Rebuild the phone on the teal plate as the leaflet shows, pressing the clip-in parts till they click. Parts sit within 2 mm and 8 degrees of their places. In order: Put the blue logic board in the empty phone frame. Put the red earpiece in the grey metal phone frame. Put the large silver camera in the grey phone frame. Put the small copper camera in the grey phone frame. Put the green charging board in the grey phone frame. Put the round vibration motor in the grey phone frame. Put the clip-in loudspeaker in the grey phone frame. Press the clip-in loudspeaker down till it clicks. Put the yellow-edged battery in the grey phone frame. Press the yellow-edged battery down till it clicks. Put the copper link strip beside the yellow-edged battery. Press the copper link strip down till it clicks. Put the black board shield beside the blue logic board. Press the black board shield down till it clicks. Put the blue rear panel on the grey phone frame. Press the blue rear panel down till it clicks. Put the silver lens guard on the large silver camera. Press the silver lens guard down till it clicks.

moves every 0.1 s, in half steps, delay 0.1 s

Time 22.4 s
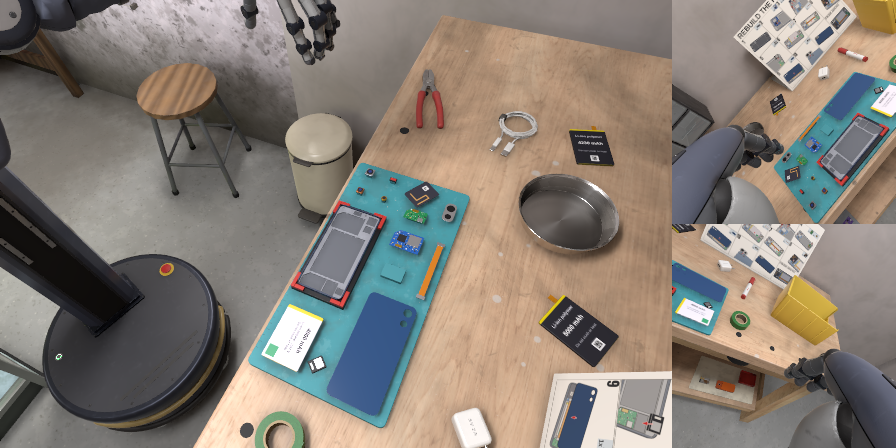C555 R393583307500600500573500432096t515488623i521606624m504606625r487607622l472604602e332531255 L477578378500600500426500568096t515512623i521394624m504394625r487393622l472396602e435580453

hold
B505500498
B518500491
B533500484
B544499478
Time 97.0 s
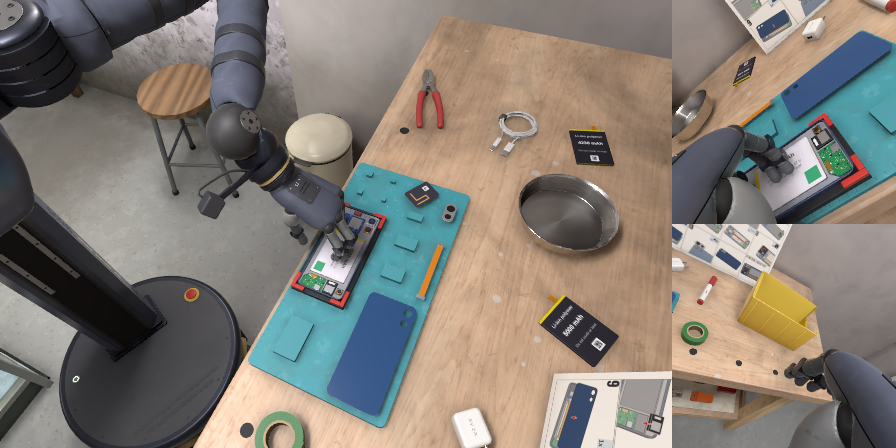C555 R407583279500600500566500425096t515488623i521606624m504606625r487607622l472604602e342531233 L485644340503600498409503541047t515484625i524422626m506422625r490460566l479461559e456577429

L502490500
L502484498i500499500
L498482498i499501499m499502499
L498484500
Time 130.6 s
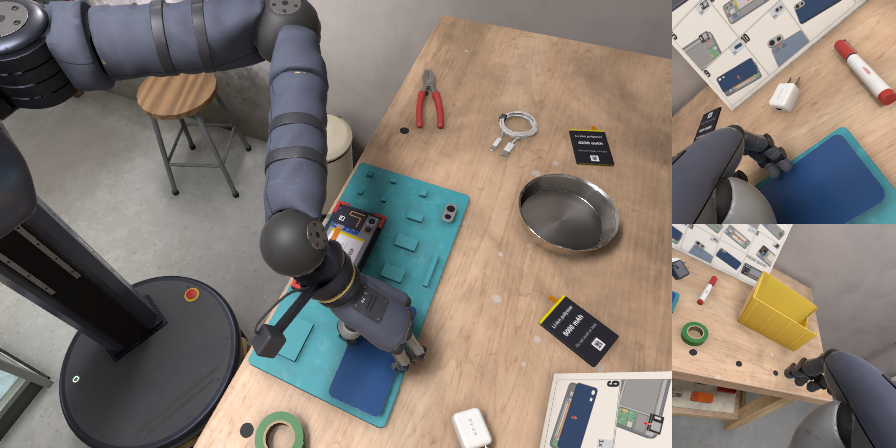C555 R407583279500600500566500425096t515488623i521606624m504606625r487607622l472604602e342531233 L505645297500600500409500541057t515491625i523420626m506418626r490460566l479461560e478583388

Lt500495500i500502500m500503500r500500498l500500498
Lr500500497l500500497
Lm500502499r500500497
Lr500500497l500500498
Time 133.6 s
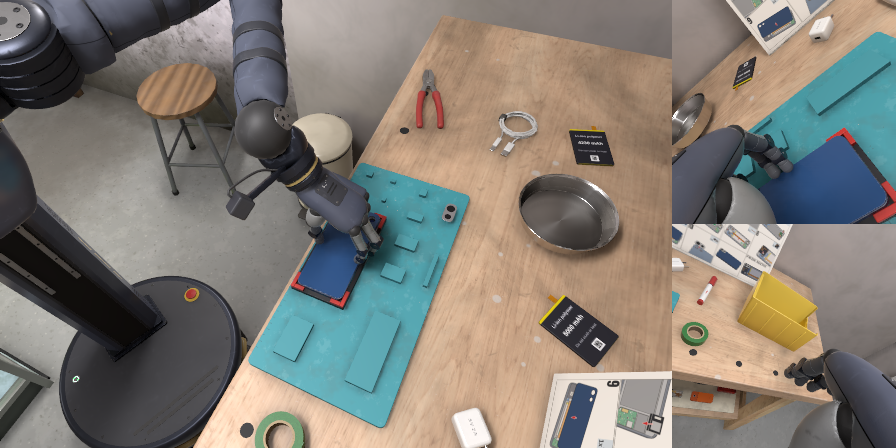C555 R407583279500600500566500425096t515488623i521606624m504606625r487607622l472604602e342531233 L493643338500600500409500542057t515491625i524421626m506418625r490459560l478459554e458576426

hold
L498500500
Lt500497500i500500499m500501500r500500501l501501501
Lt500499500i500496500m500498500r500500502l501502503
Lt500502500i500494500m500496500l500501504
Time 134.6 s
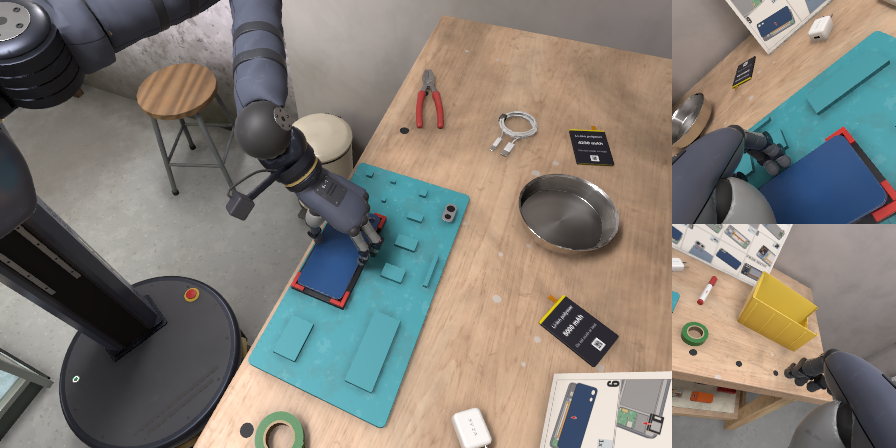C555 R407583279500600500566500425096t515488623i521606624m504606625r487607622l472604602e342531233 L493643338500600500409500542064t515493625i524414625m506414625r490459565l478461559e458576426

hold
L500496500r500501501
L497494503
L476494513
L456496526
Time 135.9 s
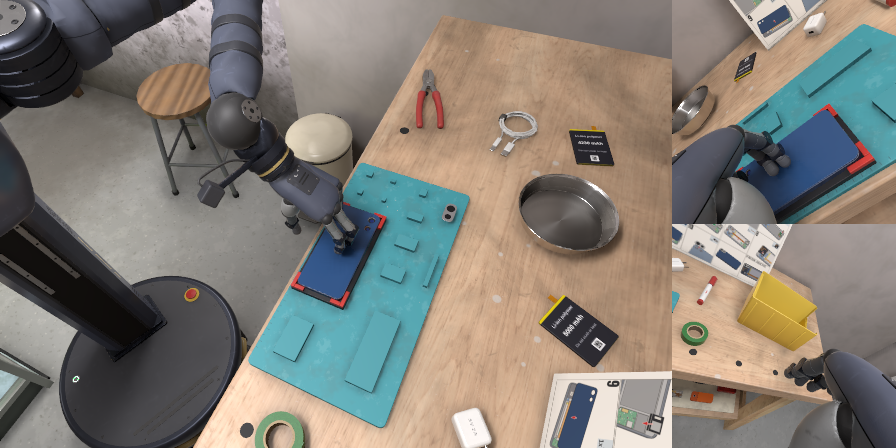C555 R407583279500600500566500425096t515488623i521606624m504606625r487607622l472604602e342531233 L484643343503600498409503541064t515493625i523414625m506414624r490460566l478461559e453575432

L500530502m501499502
hold
Li501499501m501498502
hold
L498524502m501497503
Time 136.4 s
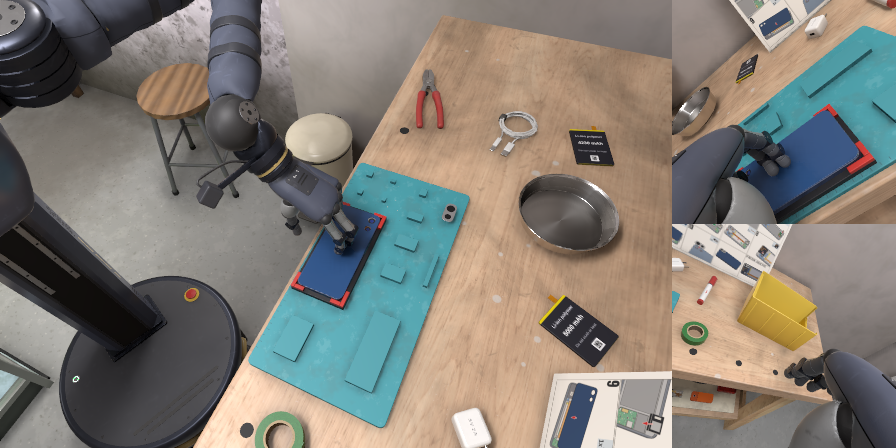C555 R407583279500600500566500425096t515488623i521606624m504606625r487607622l472604602e342531233 L484644343504600497409505541063t515493625i523414625m506415624r490460566l478461559e452575432

L500512502
L500498500
L500488500
L500484500
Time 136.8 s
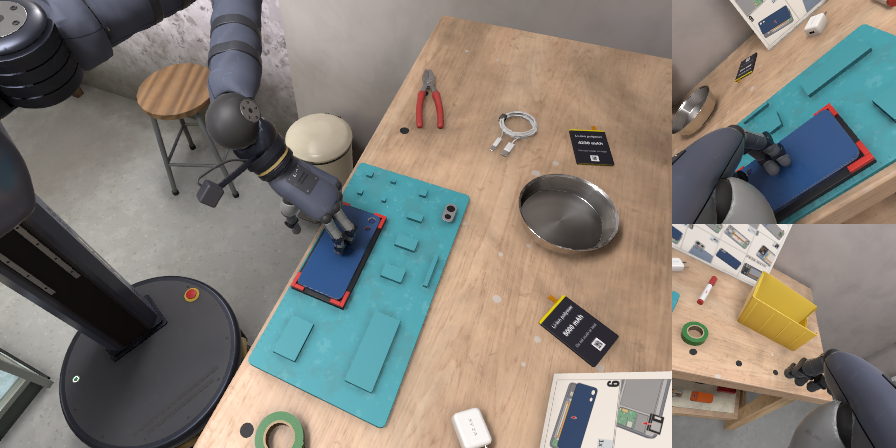C555 R407583279500600500566500425096t515488623i521606624m504606625r487607622l472604602e342531233 L484643343502600499409502541065t515493625i524413626m507413627r490460566l478461559e452575432

L500484500m500500499
L498490500m500501499
L500494500m499501499
hold
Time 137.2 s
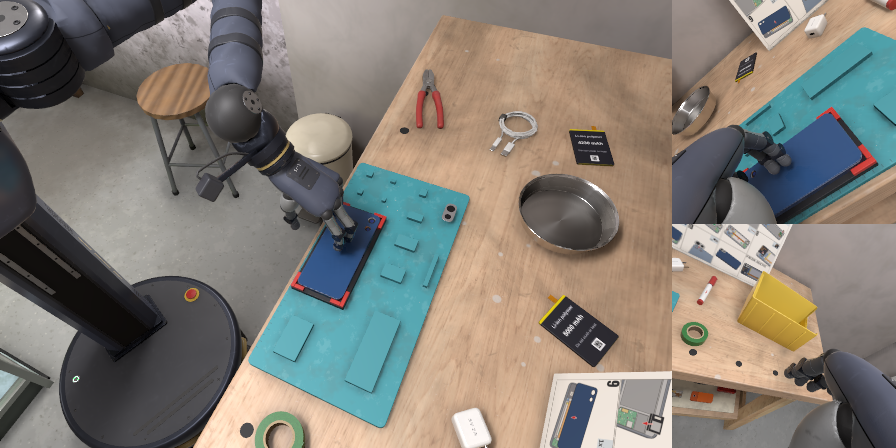C555 R407583279500600500566500425096t515488623i521606624m504606625r487607622l472604602e341531233 L484640343500600500409500542065t515493625i524413626m507413626r490460566l478461559e452575433

Lm500501499
hold
hold
Lt500502500i498498500m499505499
Lt500508500i496491500m498521490
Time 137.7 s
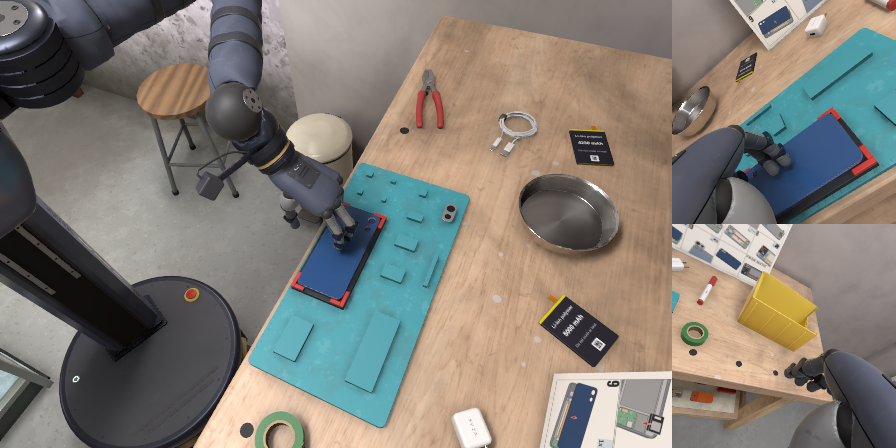C555 R407583279500600500566500425096t515488623i521606624m504606625r487607622l472604602e342531233 L484640343500600500409500542064t515493625i524413626m506415625r490460566l478461559e452575433

Lt500514499i494485499m499535472
Lt501516498i494485498m500535460
Lt500512498i495491498m503520462
Li497496499m502507478
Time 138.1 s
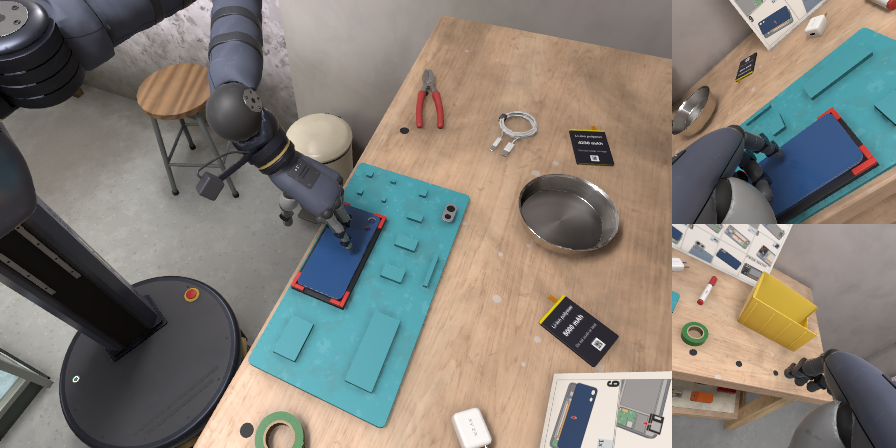C555 R407583279500600500566500425096t515488623i521606624m504606625r487607622l472604602e342531233 L484640343500600500409500542069t515510623i517395624m506455584r490460566l478461559e452575433

Lm500501491
Lm500500497
hold
Lt501492502i500503501
L504498501t501484501i500511501
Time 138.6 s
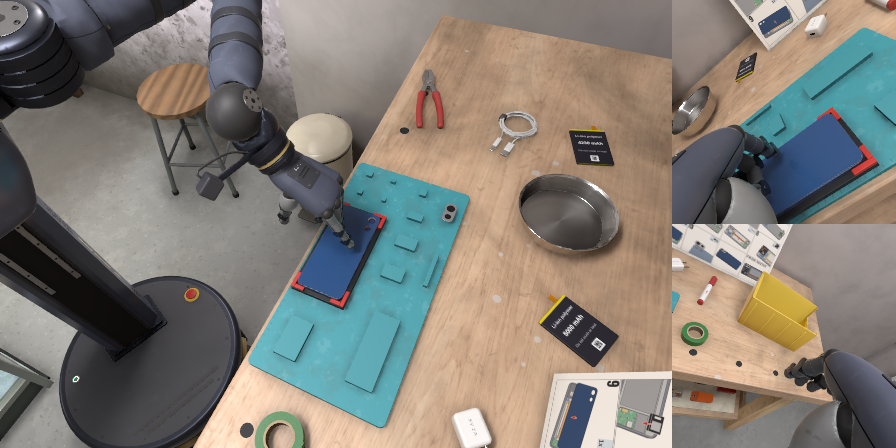C555 R407583279500600500566500425096t515488623i521606624m504606625r487607622l472604602e342531233 L484640343500600500409500542071t515512623i515396624m506456575r490460566l478461559e452575433

L511498502t500484498i499512501
L517498504t500488494i500511497
L526498505t500490488i500511489
L534500507t501490485i501513482
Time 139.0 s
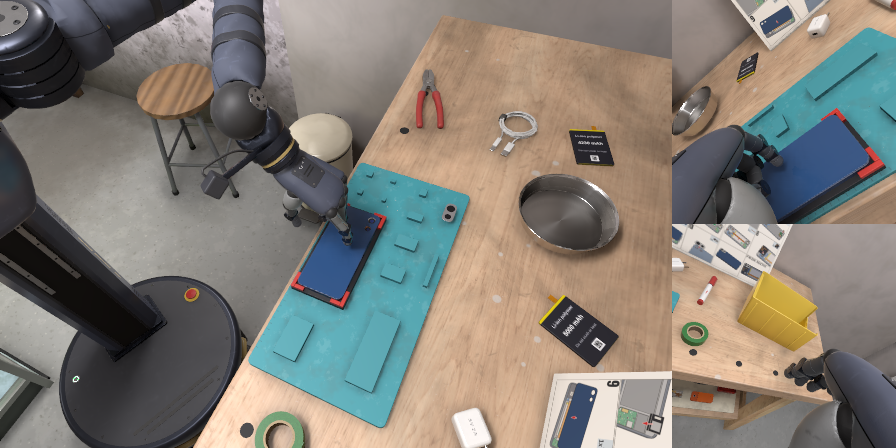C555 R407583279500600500566500425096t515488623i521606624m504606625r487607622l472604602e342531233 L487640344500600500409500542044t515493620i515411624m506456575r490460566l478461559e452575433

L541500510t501488488i501511486
L548500512t501487494i501510493
L554500513i501510499
L556500515i500504500
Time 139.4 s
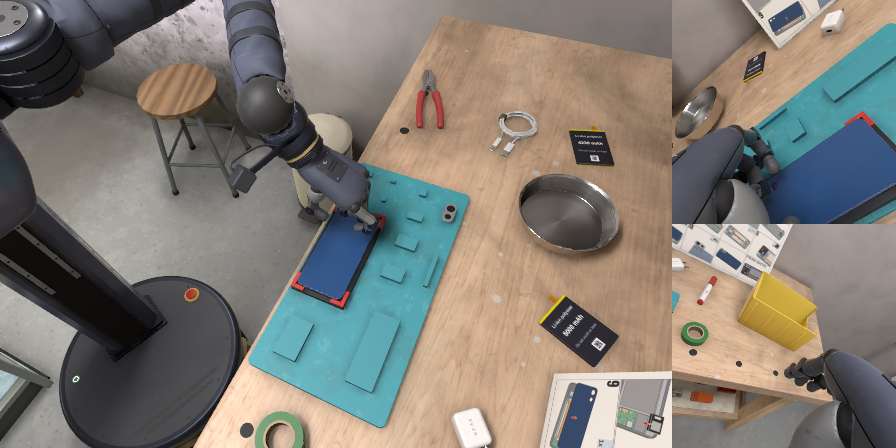C555 R407583279500600500566500425096t515488623i521606624m504606625r487607622l472604602e342531233 L497640346500600500409500542022t517478607i516426608m506456575r490460566l478461559e452575433

L556500515t500500499i500501499m500500498r500499499l501500499
L554500513t500500499i501505500m500500499r500499500l501500500
L554500513t500501500i500503500
L556500515t500501499i501505499m500500499r500500499l500500499
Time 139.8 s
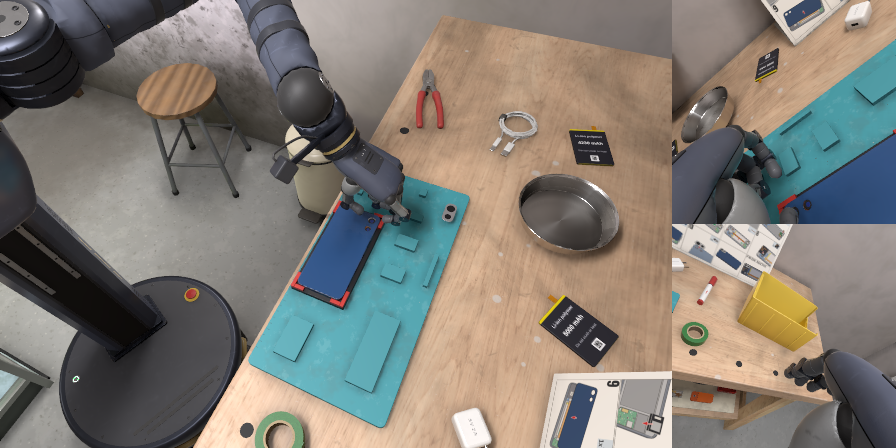C555 R407583279500600500566500425096t515488623i521606624m504606625r487607622l472604602e342531233 L509640349500600500409500542016t517476606i517432608m506456573r490459565l479461559e454575431

L556500515t500496500i500502500m500500501r500500501l500500501
L554498513t500499500i500502500m500500501r500501500l500500501
L554498513t500498500i500502500m500500498r500500498l500500499
L556500513t500498500i500501500m500500501r500500501l501500500
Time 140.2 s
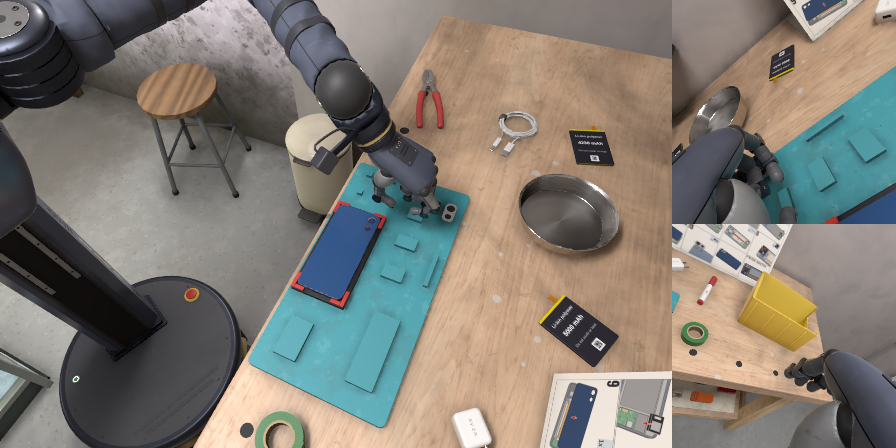C555 R407583279500600500566500425096t515488623i521606624m504606625r487607622l472604602e342531233 L522640352500600500409500542013t517474606i517435608m506456574r490460566l479461560e456575428

L556500515i500502499m500500499r500500499l500500499
L552502513i500499500m500500502r500500501l500500501
L548506512t501499500
L537510509r500500501
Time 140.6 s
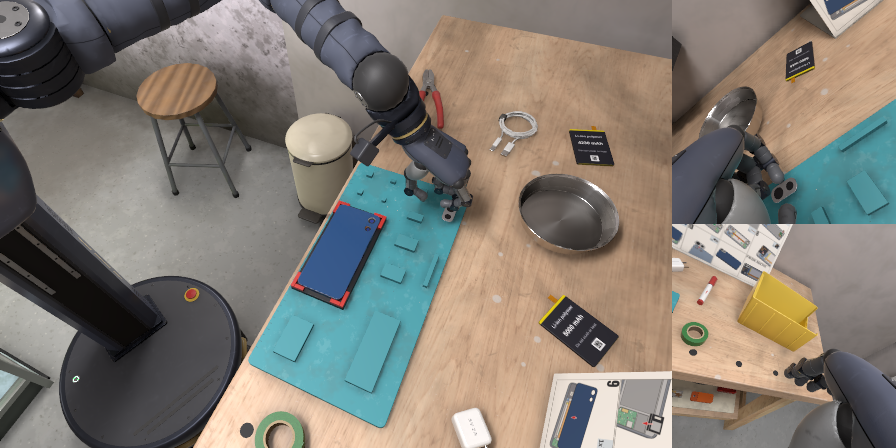C555 R407583279500600500566500425096t515488623i521606624m504606625r487607622l472604602e342531233 L534640355499600500409500542011t517472606i518436607m506457574r490460565l478461559e460576425

L526514507
L517516504
L509516502
L502514502
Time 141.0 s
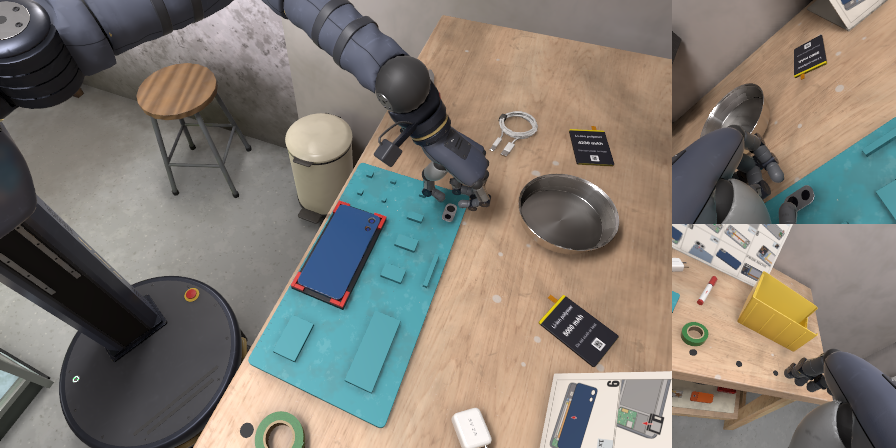C555 R407583279500600500566500425096t515488623i521606624m504606625r487607622l472604602e342531233 L539643357500600500409500542011t518471606i518435607m506457574r490460566l478461560e462577422

L500512500
hold
hold
L500500500500502500500
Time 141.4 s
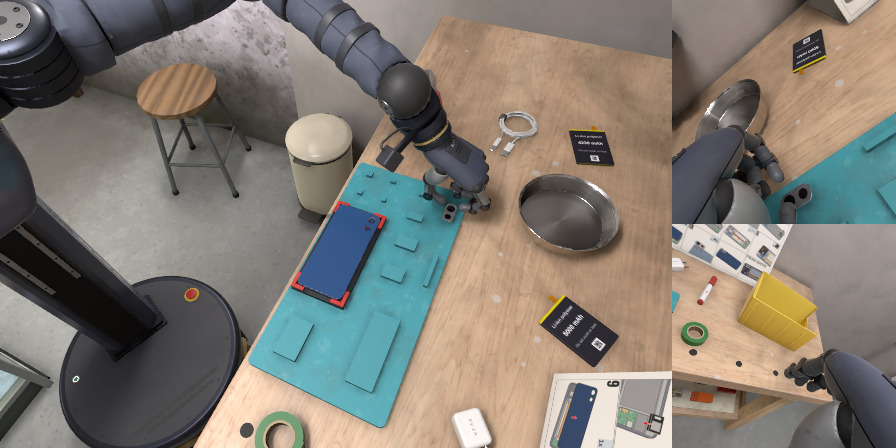C555 R407583279500600500566500425096t515488623i521606624m504606625r487607622l472604602e342531233 L539645357500600500409500542011t518471606i518435608m506457574r490460566l478461560e462577422

hold
hold
L500510500
L500520500
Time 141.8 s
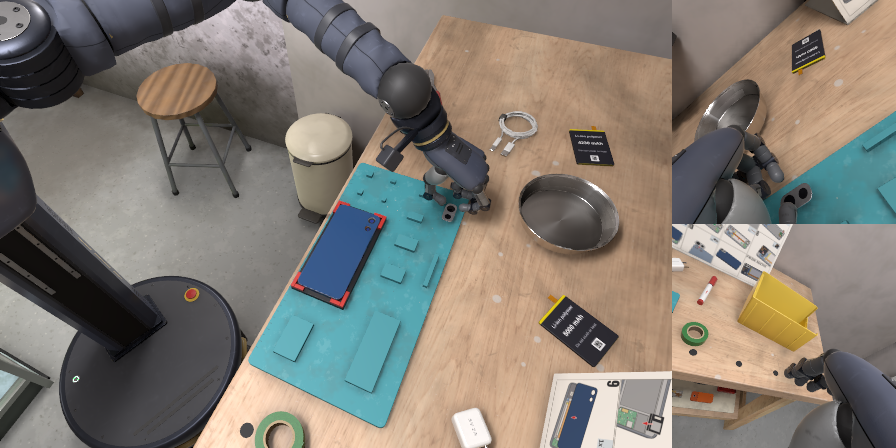C555 R407583279500600500566500425096t515488623i521606624m504606625r487607622l472604602e342531233 L539646357500600500409500542011t518471606i518435608m506457574r490460566l478461560e462577422

L500520500500498500500
L500514500
L500510500
L498508500
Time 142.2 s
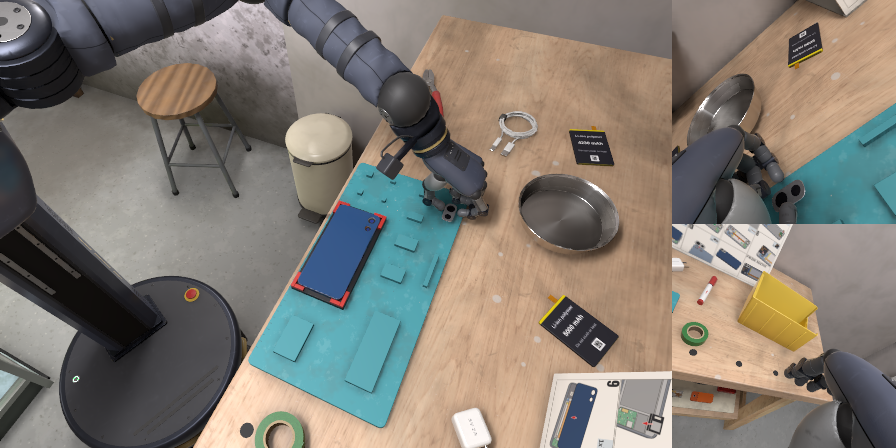C555 R407583279500600500566500425096t515488623i521606624m504606625r487607622l472604602e342531233 L539650357500600500409500542011t518471606i518435608m506457574r490460566l478461560e463578421

hold
hold
hold
Lt500495500i501505500
hold
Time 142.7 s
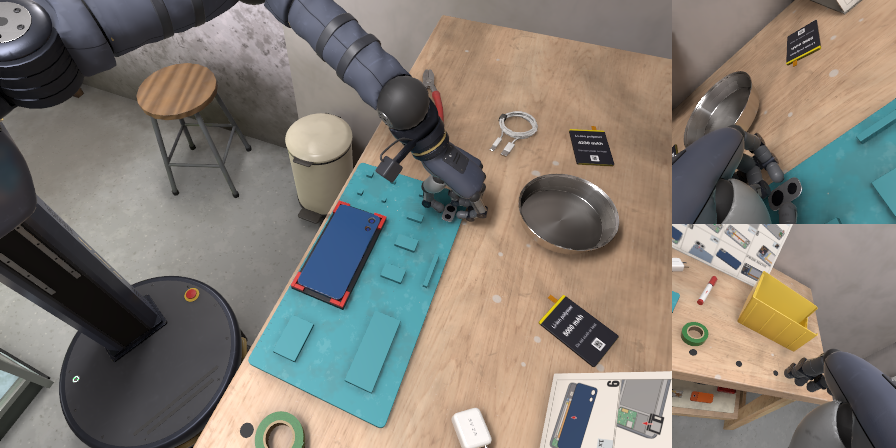C555 R407583279500600500566500425096t515488623i521606624m504606625r487607622l472604602e342531233 L539651357500600500409500542009t518470606i518436608m506457574r490460566l478461560e463578421

Li500505500
Lt500502500i499500500
Lt500500499i500502499m500500498r500500498l501500498
Lm500500497r500500497l501500497
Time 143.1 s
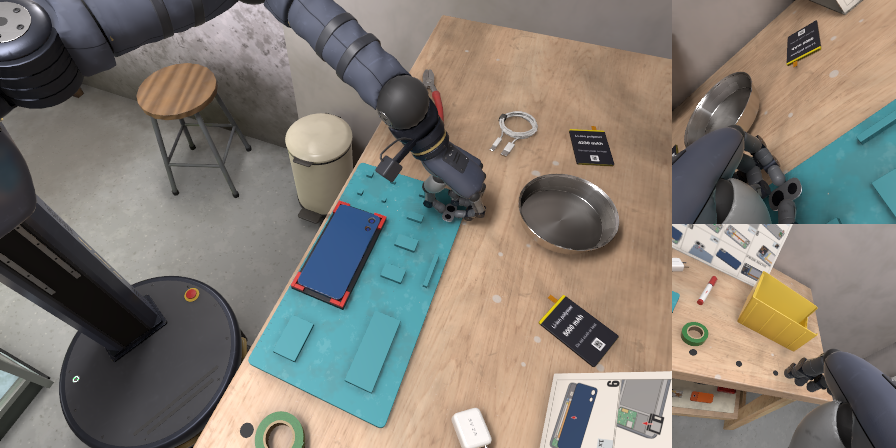C555 R407583279500600500566500425096t515488623i521606624m504606625r487607622l472604602e342531233 L539650357500600500409500542007t518469606i518438608m506457574r490460566l479461559e463578421

Lt500498499i501503499m500500497
Lm500500497r500500497l500500497
Lt500498499i500503499m500500497
Lm500500497r500499498l500499498
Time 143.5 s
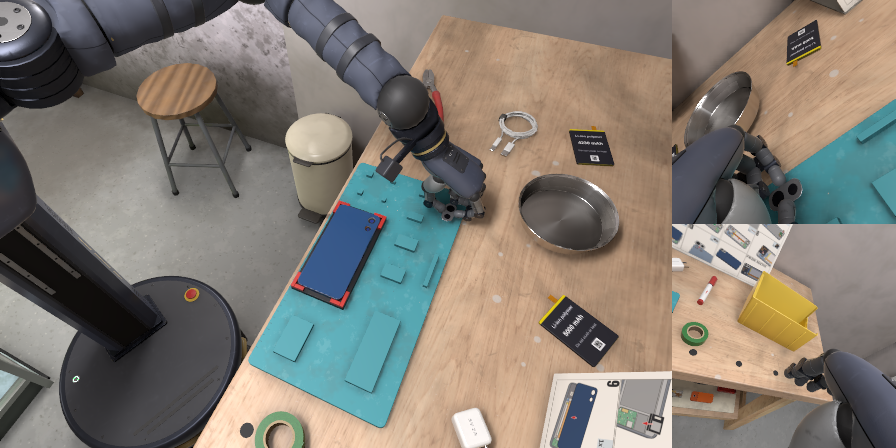C555 R407583279500600500566500425096t515488623i521606624m504606625r487607622l472604602e342531233 L539651357500600500409500542005t518468606i518439608m506456570r490460562l479461556e463578421

Lt500498499
L500496500m500500498r500499499
L500488500
L491478498
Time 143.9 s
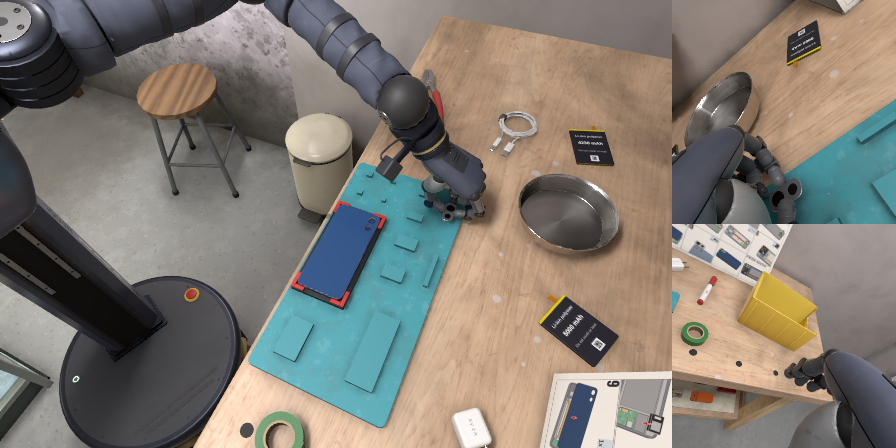C555 R407583279500600500566500425096t515488623i521606624m504606625r487607622l472604602e342531233 L539650357500600500409500542005t518468606i518439608m507456567r490459560l479460555e463578421

L478472494
L453474492
L426484487
L406494483e471494535
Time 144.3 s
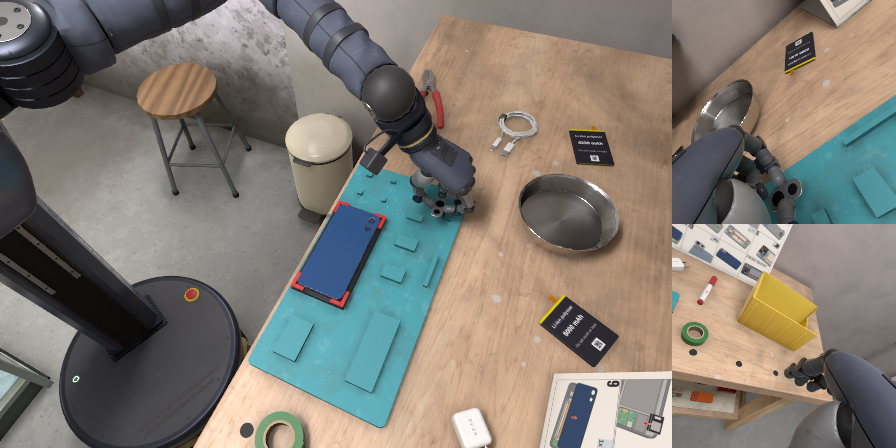C555 R407583279500600500566500425096t515488623i521606624m504606625r487607622l472604602e342531233 L529645355500600500409500542005t518468606i518439608m507456567r490459560l479460555e458576426

L400498481e472498533
L408500483e477498525
L425502485
L447508489
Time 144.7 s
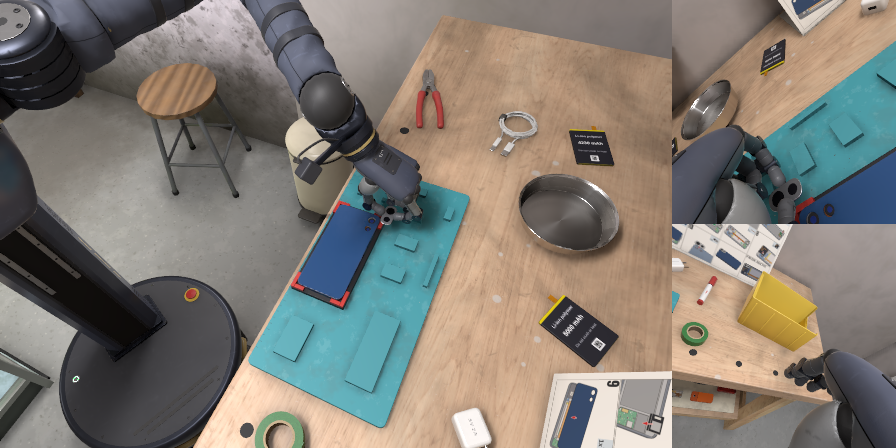C555 R407583279500600500566500425096t515488623i521606624m504606625r487607622l472604602e341531234 L510644351501600500409501542005t518468606i518439608m507456567r490459560l479460555e453575432

L470514494
L487512499
L496506499
hold
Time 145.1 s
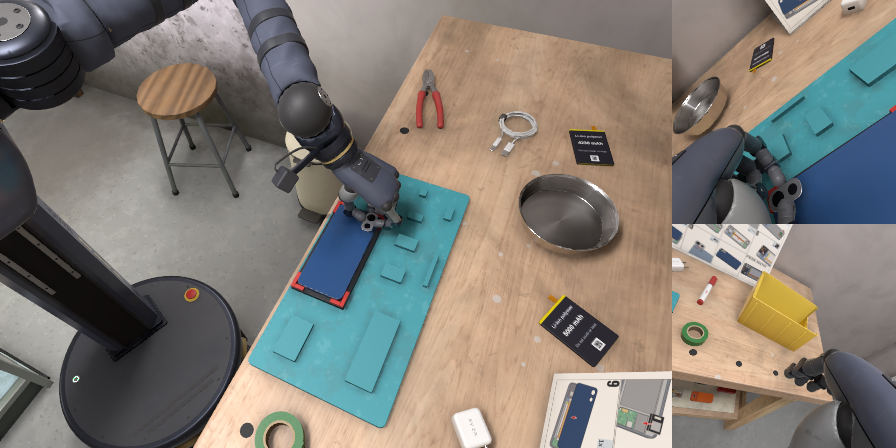C555 R407583279500600500566500425096t515488623i521606624m504606625r487607622l472604602e341531234 L505647350500600500409500542005t518468606i518439608m507456567r490459560l479460555e452575432

hold
L500502500500498500500
L500506500500496500500
L500504500500496500500
hold
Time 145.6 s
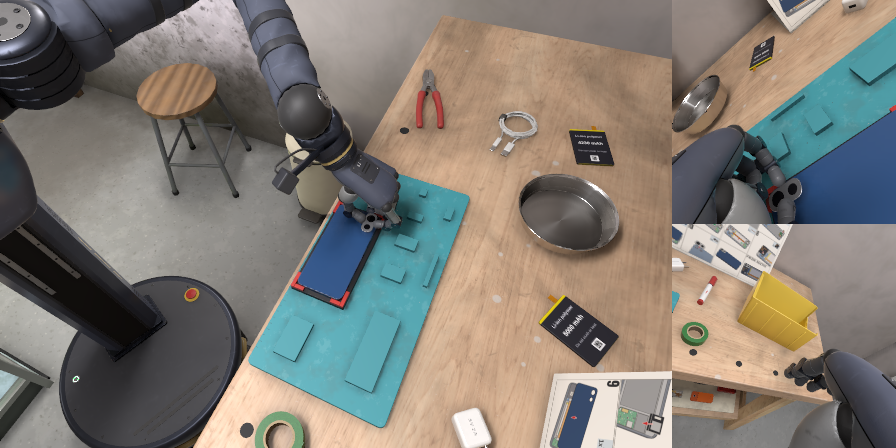C555 R407583279500600500566500425096t515488623i521606624m504606625r487607622l472604602e341531234 L505648350500600500408500540005t518468606i518439608m507456567r490459560l479460555e453575432

hold
hold
Lt500499500i500501500
Lt500501500i500499500
L500500500t500502500i500498500
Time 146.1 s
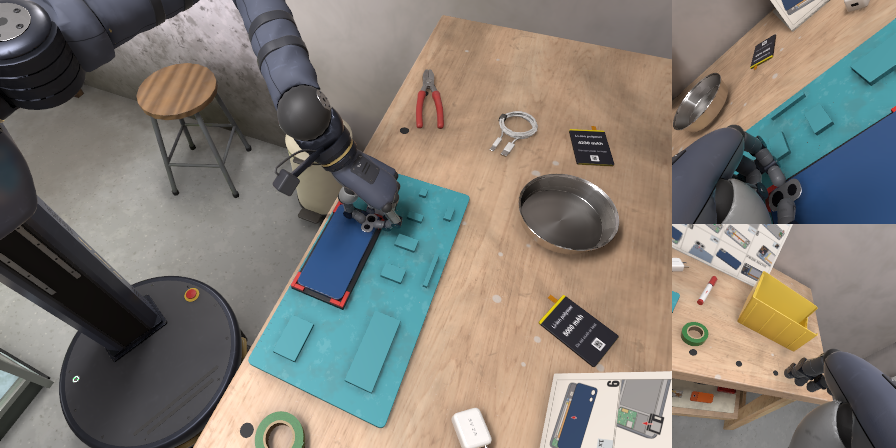C555 R407583279500600500566500425096t515488623i521606624m504606625r487607622l472604602e341531234 L505647350500600500408500539005t518468606i518439608m507456567r490459560l479460555e453575432

Lt500502500
hold
Li500499500m500500502r500500501l500500501
Lm500500504r500500502l500500502
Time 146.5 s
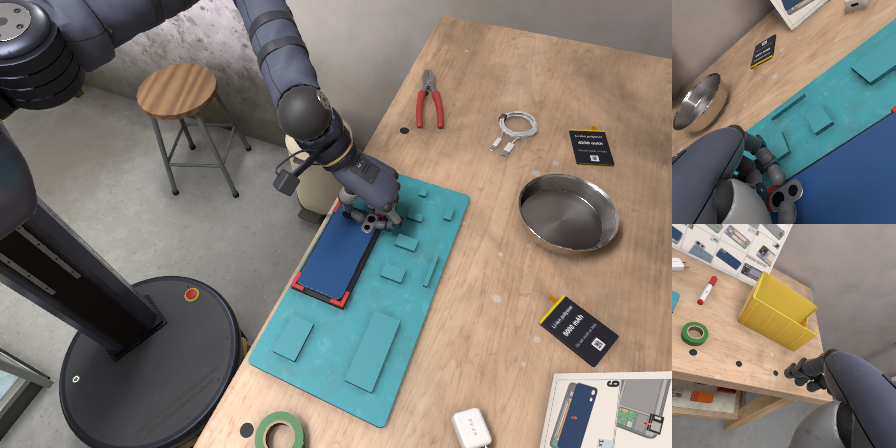C555 R407583279500600500566500425096t515488623i521606624m504606625r487607622l472604602e341531234 L505647350500600500408500539008t518470606i518437608m507456567r490459560l479460555e453575432

Lm500500505r500500503l500500503
Lm500500505l500500502
Lr500500502l500500502
Lr500500502
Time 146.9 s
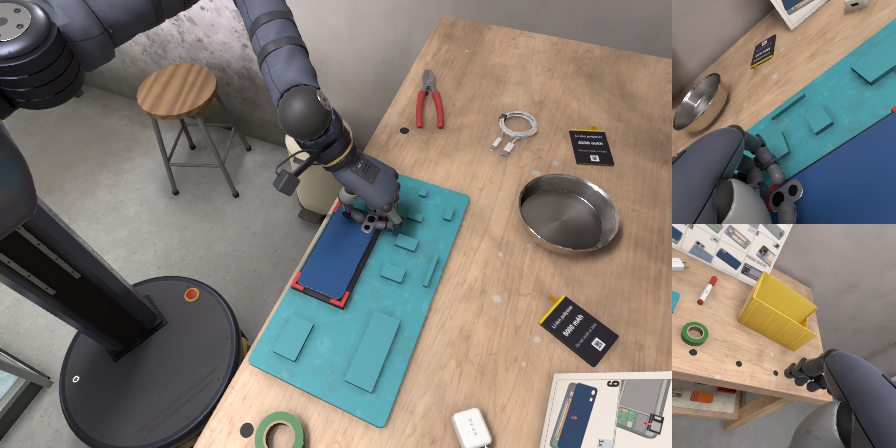C555 R407583279500600500566500425096t515488623i521606624m504606625r487607622l472604602e341531234 L505647350500600500408500539008t518470606i518437608m507457573r490459563l478460557e453575432

L500494500
L498490500
L491492506r500501501l501501501
L482496512
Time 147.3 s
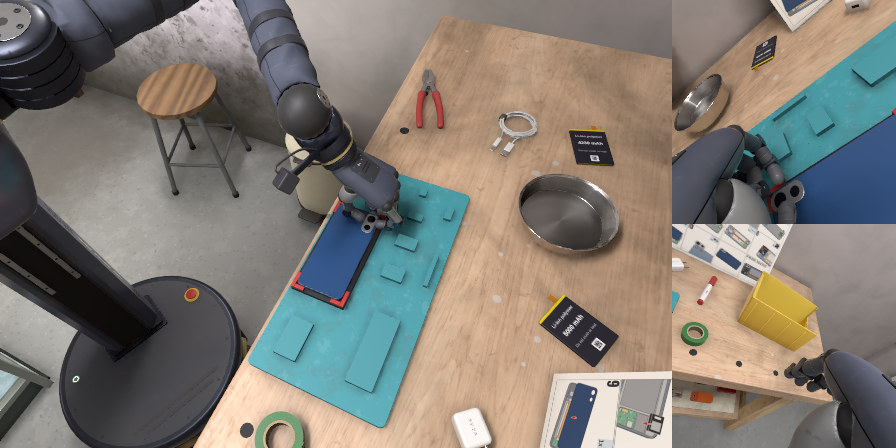C555 R407583279500600500566500425096t515488623i521606624m504606625r487607622l472604602e341531234 L505646351500600500408500540008t518470606i518437608m507457574r490459565l478460558e452575433

L482500512
L488502509
L493508506
L498514502
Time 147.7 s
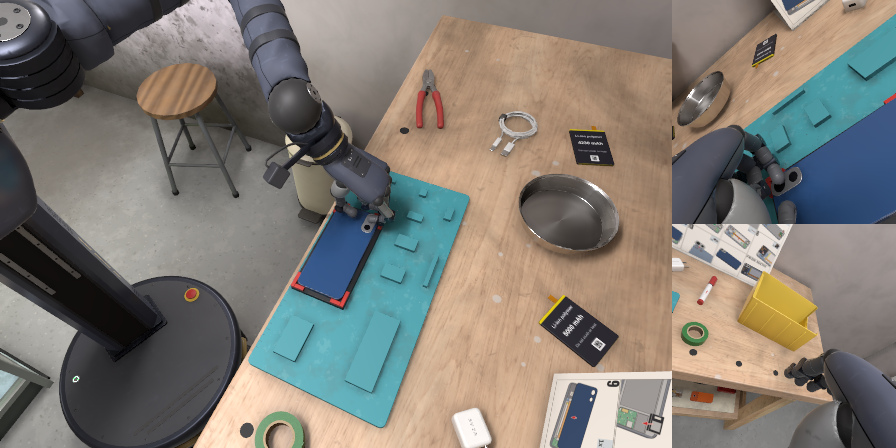C555 R407583279500600500566500425096t515488623i521606624m504606625r487607622l472604602e341531234 L502646353500600500408500539008t518470606i518437608m507457574r490460566l479461559e450574434

L500516500
L498520500
L498524500i499498502
L496526501i499498503
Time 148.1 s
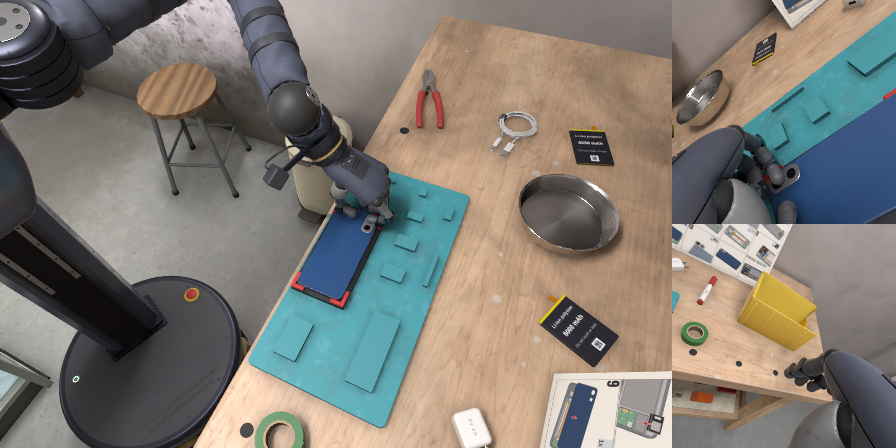C555 R407583279500600500566500425096t515488623i521606624m504606625r487607622l472604602e341531234 L502648353501600499408502539008t518470606i518438605m507457574r490460566l479461559e450574434

Li499498504
L498524500i499498504
hold
Lt500501502i499497505
L498522500
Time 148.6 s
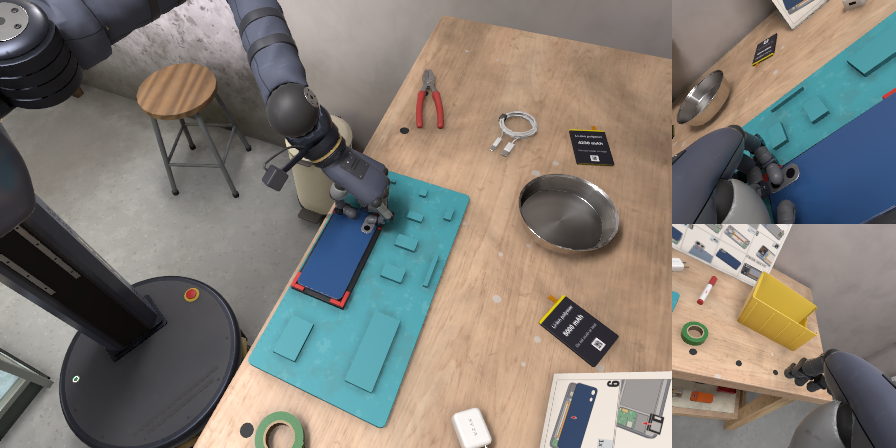C555 R407583279500600500566500425096t515488623i521606624m504606625r487607622l472604602e342531234 L502648353502600498408502539007t517469605i518437605m507457574r490460566l479461559e450574434

L498510500i498497506
L498496500t500506502i498491506
L500484500t499514501i497481504
L500470502t498512501i497477501
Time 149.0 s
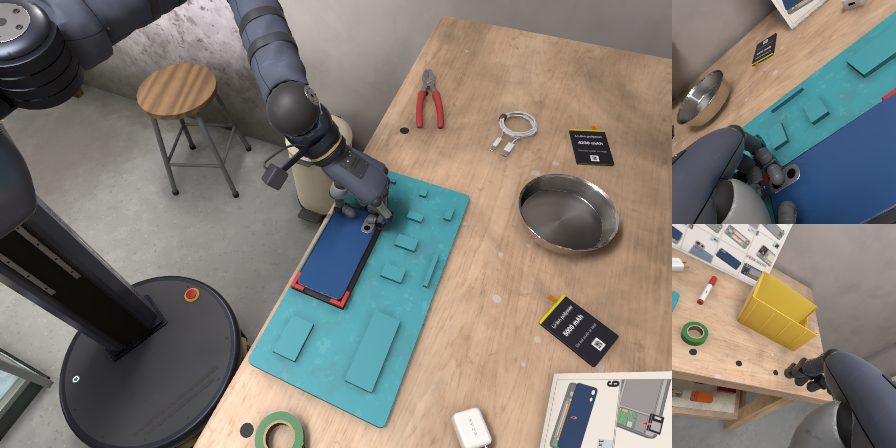C555 R407583279500600500566500425096t515488623i521606624m504606625r487607622l472604602e341531234 L502647353500600499408501539012t517473608i517434610m507457574r490460566l479461559e450574435

L500446500t498509501i498486498e488506513
L498424502t499503499i500500497e482504512
L498412509i501506498e481500514
L497414515
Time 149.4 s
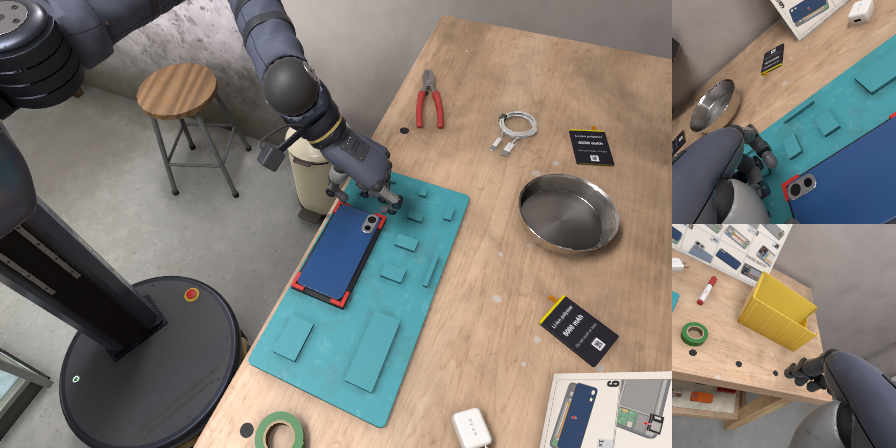C555 R407583279500600500566500425096t515488623i521606624m504606625r487607622l472604602e341531233 L502633353500600499408500539031t515484608i515418609m507457574r490460566l479461559e446574438

L497434525i500503499
L495462534
L495482532i500501500
L495496524
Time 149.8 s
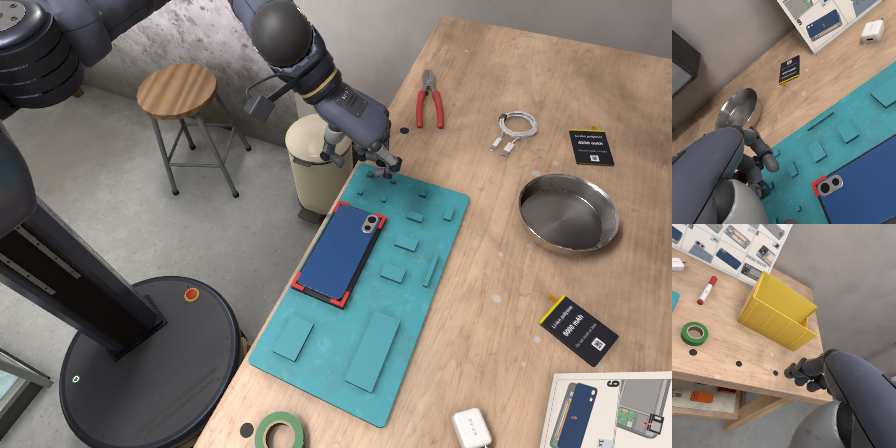C555 R407583279500600500566500425096t515488623i521606624m504606625r487607622l472604602e342531233 L501621359500600499408500539029t516484607i516422607m507457574r490460566l479461559e440574442

L499500513
hold
hold
hold
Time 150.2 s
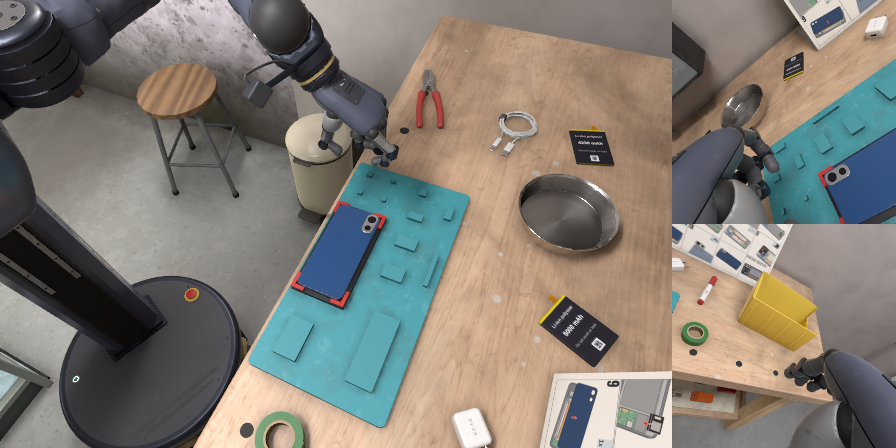C555 R407583279500600500566500425096t515488623i521606624m504606625r487607622l472604602e342531233 L501621362500600499408500539029t516484607i516423608m507457574r490460566l479461559e438574443

hold
hold
hold
hold
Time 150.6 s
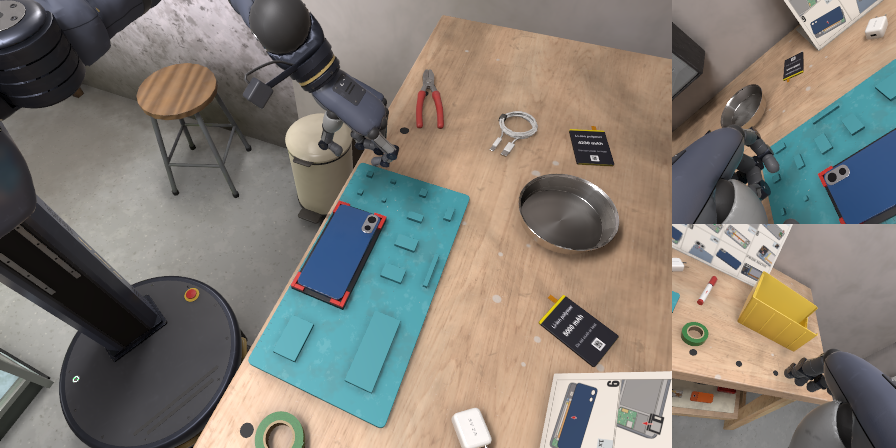C555 R407583279500600500566500425096t515488623i521606624m504606625r487607622l472604602e342531233 L501621362500600500408500539029t516484607i516423608m507457574r490460566l479461559e438574442

hold
hold
hold
hold
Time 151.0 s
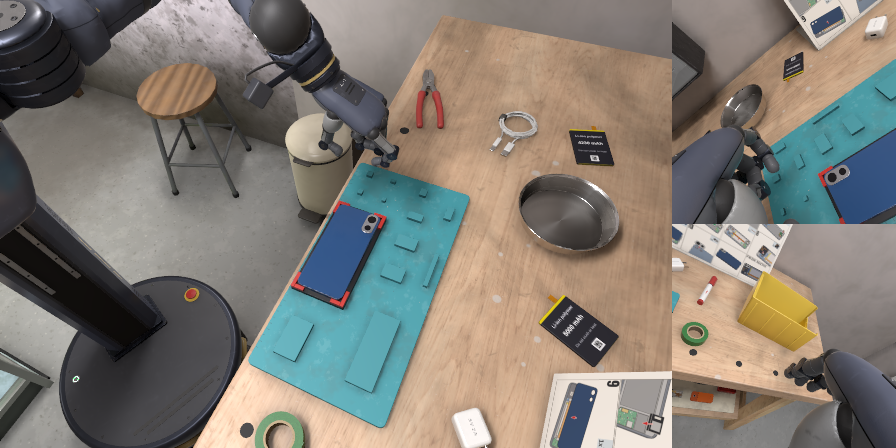C555 R407583279500600500566500425096t515488623i521606624m504606625r487607622l472604602e342531233 L501621362500600500408500539029t516484607i516423608m507457574r490460566l479461559e438574442

done
